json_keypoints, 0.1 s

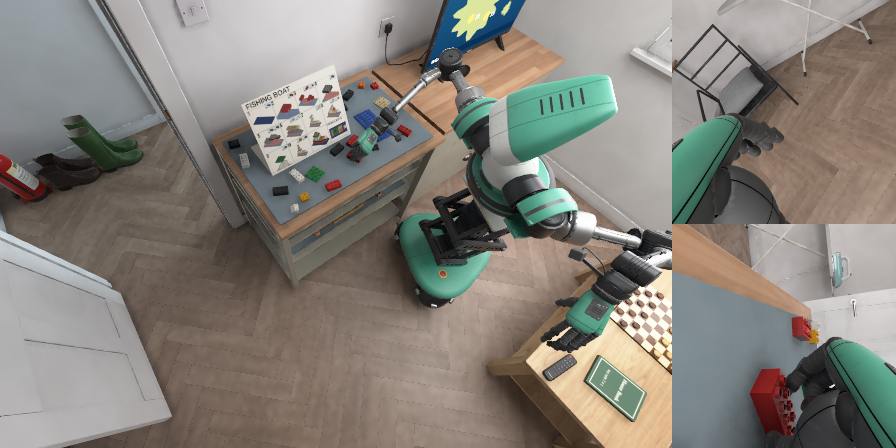R 518 -342 26, 60 -21 -77, 50 86 14, 19, tips 11 21 124, 15 65 125, 7 44 65, -10 42 58, -21 41 53. L 244 500 265, 0 1 -100, -77 -64 0, 96, tips 15 12 123, 21 -106 124, 4 -106 125, -13 -107 122, -28 -104 102. Base. Camera 865 476 1054, -16 -44 -88, -96 26 4
{"right": {"points": [446.1, -316.1, 119.1, 508.2, -358.5, 23.5, 527.5, -325.2, 29.2], "thumb": [10.5, 20.9, 123.7], "index": [15.0, 65.2, 125.4], "middle": [6.9, 44.4, 65.4], "ring": [-9.8, 41.8, 58.1], "little": [-21.4, 40.7, 52.9]}, "left": {"points": [243.7, 499.7, 385.3, 199.1, 463.5, 265.0, 288.5, 537.4, 265.6], "thumb": [15.1, 12.0, 123.1], "index": [21.1, -105.7, 124.2], "middle": [4.0, -106.3, 125.3], "ring": [-12.5, -106.8, 121.6], "little": [-28.1, -104.4, 102.2]}, "base": [0.0, 0.0, 0.000]}

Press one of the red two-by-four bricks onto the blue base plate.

{"right": {"points": [446.8, -316.6, 116.5, 508.5, -358.9, 20.6, 527.9, -325.3, 26.3], "thumb": [11.5, 20.0, 123.7], "index": [15.1, 66.3, 125.4], "middle": [6.8, 44.6, 64.7], "ring": [-9.9, 41.7, 57.9], "little": [-21.1, 40.8, 53.0]}, "left": {"points": [244.8, 499.1, 385.5, 200.0, 463.0, 265.2, 289.5, 536.8, 265.7]}, "base": [-0.1, 0.0, 0.000]}
